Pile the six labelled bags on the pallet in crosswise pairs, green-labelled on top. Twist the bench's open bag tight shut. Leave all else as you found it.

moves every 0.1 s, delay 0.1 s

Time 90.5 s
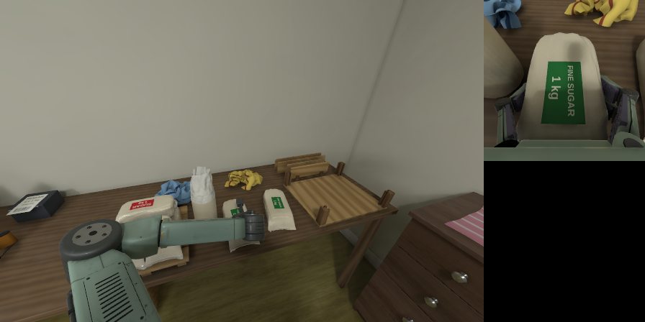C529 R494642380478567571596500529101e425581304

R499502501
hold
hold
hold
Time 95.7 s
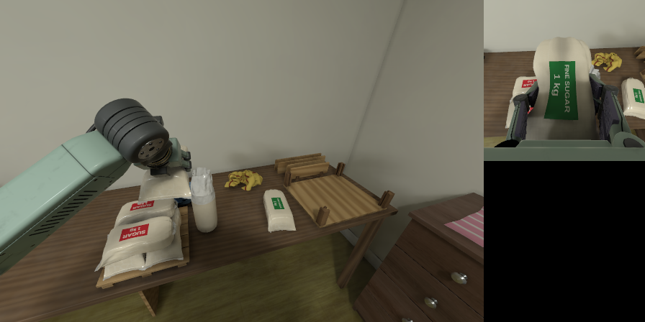C529 R446561354481566573597501525074e405568258

R452523497501497500500
R453526498501497500500
R454528498
R457530498500498500500
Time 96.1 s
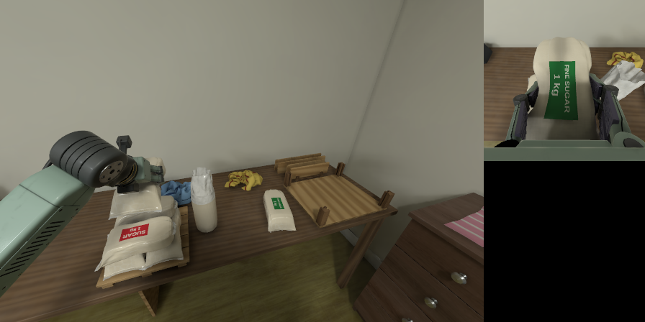C529 R425573354478566572596500529074e403583246

R458532498
R460535498
R463536498500499501500
R472535499
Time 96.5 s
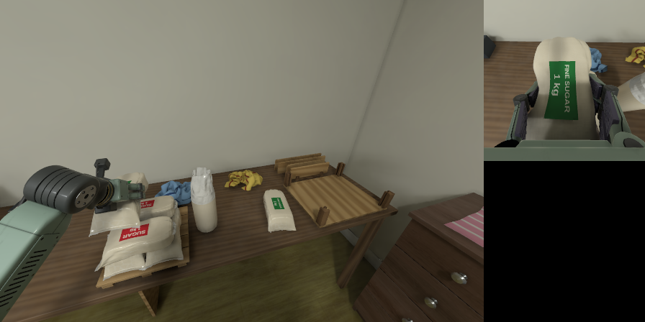C529 R407589353478566572595500530074e404597237

R482531499501499500500
R493524499
R499518499
R501513499
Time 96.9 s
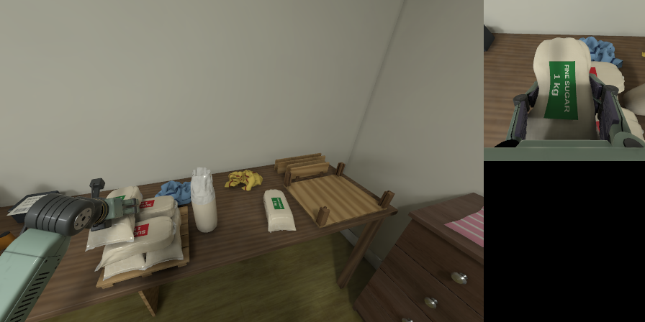C529 R400601353477566572595500531074e407608232

R501510499
R501504498
hold
hold
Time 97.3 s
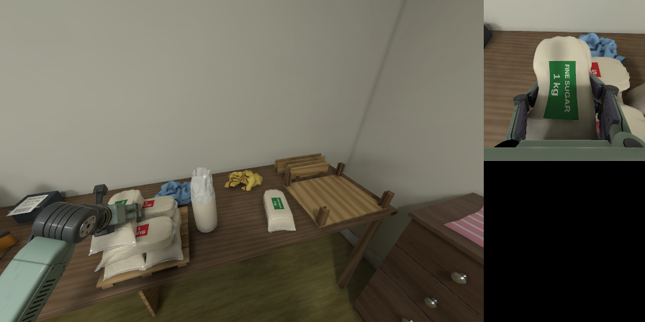C529 R400606353477565572595500531074e408612231

hold
R501500500
hold
hold
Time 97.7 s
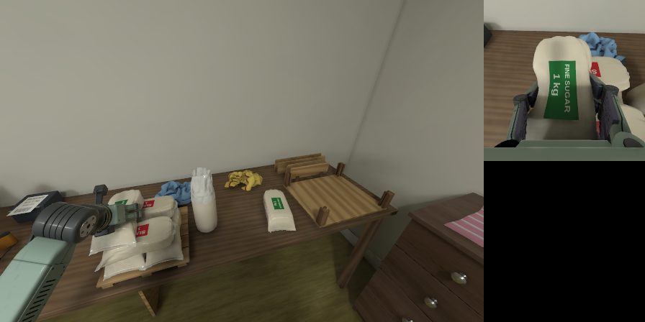C529 R400606353477565572595499531074e408612231

R500498499
hold
hold
hold
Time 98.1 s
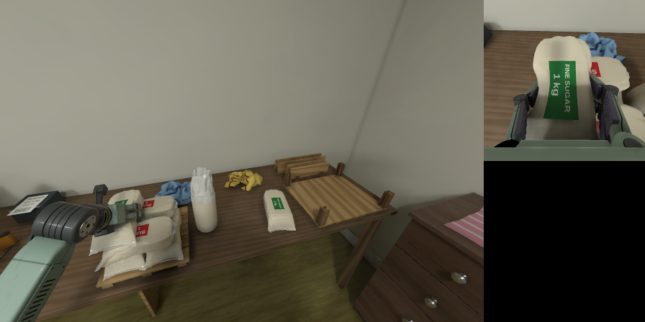C529 R400606353477566572595499531074e408611231

R500500500500500500529
hold
hold
hold
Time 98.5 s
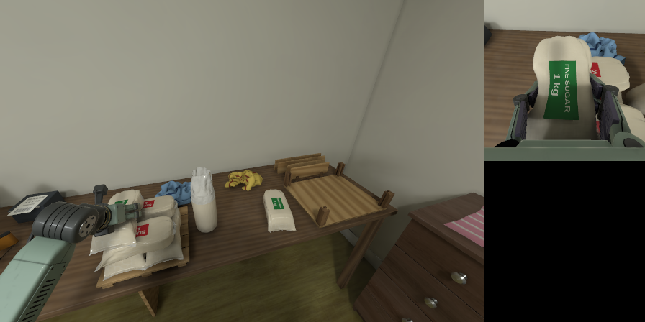C529 R400606353477566572595499531074e408612231

hold
hold
hold
hold
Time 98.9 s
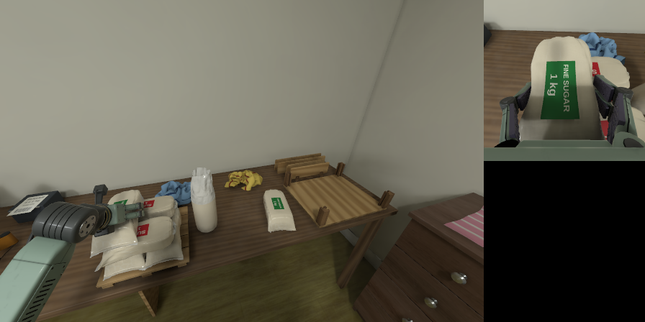C529 R400606354477566572595499531096e408612231

hold
R500495500
R500488500
R500480500
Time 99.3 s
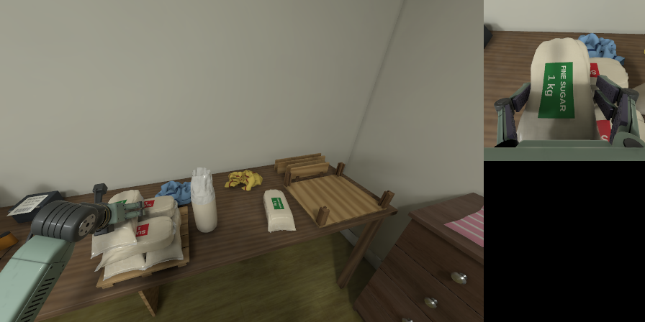C529 R400605353477565572595499531103e408611231

R500473500
R505470498
R511472494499500500517
R525477489
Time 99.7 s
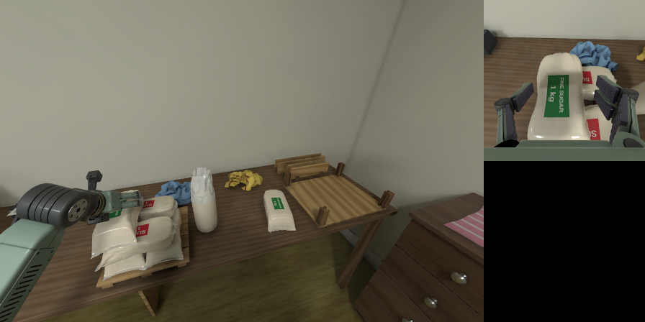C529 R401593353477566572595499531104e406604234

R540483486
R550488486
R552493488
R553498492
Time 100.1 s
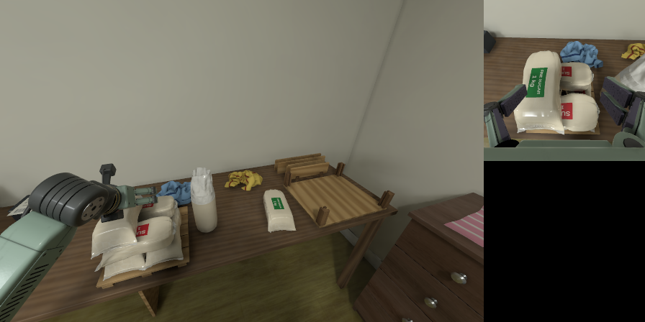C529 R419586347476566572595500531120e404597234

R555502494499500500500
R555504498
R554505501500501500500
R555507504500502500500
